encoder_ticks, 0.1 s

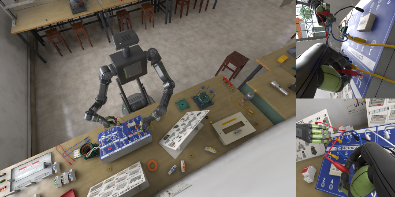R joints 3 25 38 111 87 -93 18, 390 -309 972, 1 86 -50, 100 1 5, 0, tips 18 36 106, 19 56 107, 7 45 62, -10 43 56, -22 42 51. L joints 60 7 -55 69 93 -54 -108, 568 -143 961, 58 -54 -61, 63 77 -9, 0, tips 14 -41 123, 21 -60 126, 4 -51 124, -13 -50 122, -27 -52 109. Torso joints 413. Base. Camera 901 -230 2018, -47 20 -86, 46 89 -4
2079,2336,2482,3314,3040,993,2251,0,18,36,106,19,56,107,7,45,62,-10,43,56,-22,42,51,2734,2127,1425,2833,3102,1437,821,0,14,-41,123,21,-60,126,4,-51,124,-13,-50,122,-27,-52,109,413,0,0,2048

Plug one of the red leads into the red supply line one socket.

2079,2336,2481,3314,3039,993,2251,0,20,47,100,21,47,102,7,45,63,-10,43,55,-21,41,51,2730,2122,1429,2817,3107,1437,802,0,17,-56,116,20,-46,120,4,-48,123,-13,-50,122,-28,-53,109,413,0,0,2048
